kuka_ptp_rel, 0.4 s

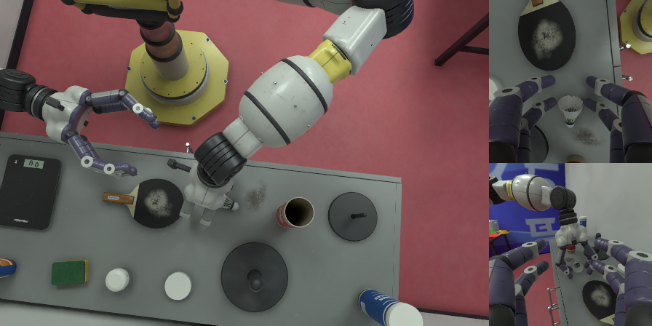R joints 121 31 -113 121 -38 -17 -123, 628 178 235, 29 95 -7, 96 -29 0, 110, tips 29 -68 235, 29 67 235, -29 68 235, -29 -68 235. L joints -43 134 50 104 -60 66 -150, 718 336 42, 14 -19 -97, -96 21 -18, 68, tips 29 47 235, 29 -47 234, -29 -47 235, -29 47 235. Torso joints 372. Camera 811 466 1089, -19 -2 -98, -11 99 0

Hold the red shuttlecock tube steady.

R: GRIP(109.7)
L: GRIP(61.7)
L: SET_thumb({thumb_x 0.0, thumb_y -2.6, thumb_z 0.0})
L: SET_index({index_x 0.0, index_y 2.0, index_z 0.0})
L: SET_middle({middle_x 0.0, middle_y 2.9, middle_z 0.0})
L: SET_ring({ring_x 0.0, ring_y -2.9, ring_z 0.0})
